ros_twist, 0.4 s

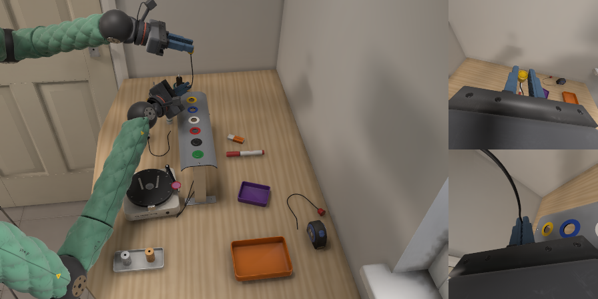R 783 215 241, 89 44 -8, 26 -66 -70, 1. L 777 163 424, 88 -33 -35, -35 -94 0, 20. Base. Camera 341 -825 1078, 35 61 -71, 88 -48 1

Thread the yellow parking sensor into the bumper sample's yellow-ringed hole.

right_twist: {linear: {x: 0.004, y: -0.014, z: 0.006}, angular: {x: -0.57, y: 0.12, z: 0.05}}
right_gripper: {position: 0.000}
left_twist: {linear: {x: 0.013, y: 0.042, z: 0.023}, angular: {x: 0.00, y: 0.00, z: 0.00}}
left_gripper: {position: 0.000}
cmd_vel: {linear: {x: 0.000, y: 0.000}, angular: {z: 0.000}}
